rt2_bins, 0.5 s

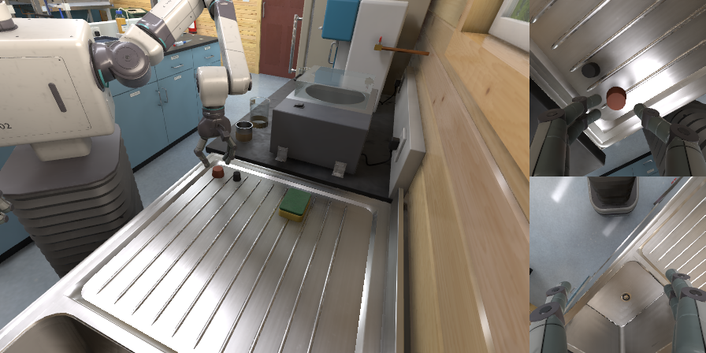R 565 14 1131, 0 0 -100, 0 100 0, 126, tips 0 -75 146, 12 74 147, -12 74 147. L 259 448 950, 0 0 -100, 13 -99 0, 44, tips 0 31 146, 12 -30 146, -12 -31 147. Camera 934 311 1396, -74 33 -59, 37 93 5

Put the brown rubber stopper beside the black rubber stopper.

0 128 128 128 128 128 128 0 128 128 128 128 128 128 128 128 128 110 112 178 128 128 128 101 128 135 128 128 121 128 128 121 128
